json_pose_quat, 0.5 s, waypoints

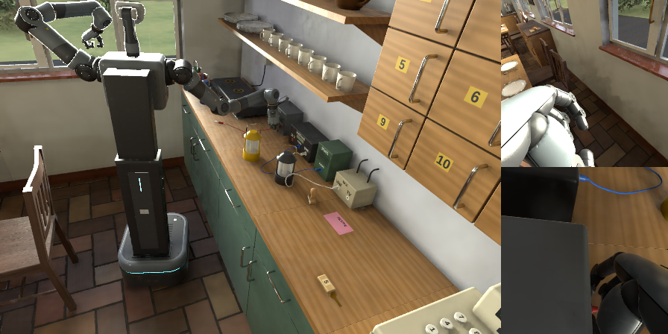R 251 -786 935, 37 -30 -88, -88 19 -44, 2, tips 12 33 107, 25 58 110, 6 45 64, -13 42 57. L 401 281 1344, 41 -5 -91, 4 -100 7, 13, tips 17 -26 107, 26 -67 109, 6 -44 75, -13 -40 67. Base. Camera -1557 -362 1892, 81 -12 -57, -10 -99 7
{"right": {"position": [0.251, -0.786, 0.935], "rotation": [0.060, -0.589, 0.769, -0.240], "gripper": 0.002, "thumb": [0.012, 0.033, 0.107], "index": [0.025, 0.058, 0.110], "middle": [0.006, 0.045, 0.064], "ring": [-0.013, 0.042, 0.057]}, "left": {"position": [0.401, 0.281, 1.344], "rotation": [0.029, 0.977, 0.024, 0.208], "gripper": 0.013, "thumb": [0.017, -0.026, 0.107], "index": [0.026, -0.067, 0.109], "middle": [0.006, -0.044, 0.075], "ring": [-0.013, -0.040, 0.067]}, "base": [0.000, 0.000, 0.000]}

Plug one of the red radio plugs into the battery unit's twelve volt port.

{"right": {"position": [0.235, -0.731, 0.974], "rotation": [0.059, -0.590, 0.768, -0.241], "gripper": 0.013, "thumb": [0.016, 0.026, 0.108], "index": [0.026, 0.068, 0.109], "middle": [0.006, 0.043, 0.072], "ring": [-0.013, 0.041, 0.063]}, "left": {"position": [0.401, 0.282, 1.344], "thumb": [0.017, -0.025, 0.108], "index": [0.025, -0.067, 0.109], "middle": [0.006, -0.044, 0.076], "ring": [-0.013, -0.041, 0.067]}}
